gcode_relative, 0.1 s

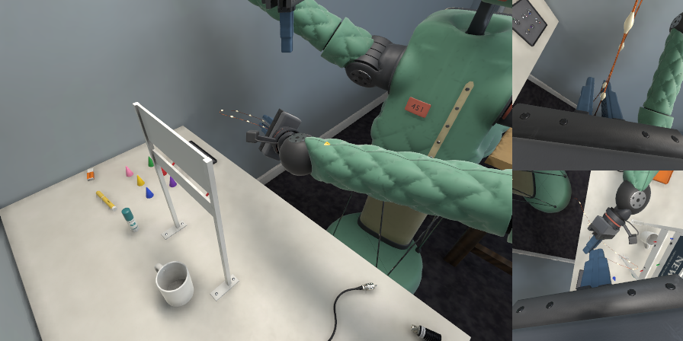R 540 -265 549, 5 12 -99, 93 35 9, 0. L 529 -329 333, -48 -85 -22, -57 12 82, 13. Camera 1029 76 751, -55 -49 -68, -65 76 -1

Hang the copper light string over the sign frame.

T1 G91 G1 X-1.3 Y-0.3 Z-0.2
T2 G91 G1 X-0.6 Y-0.5 Z0.2
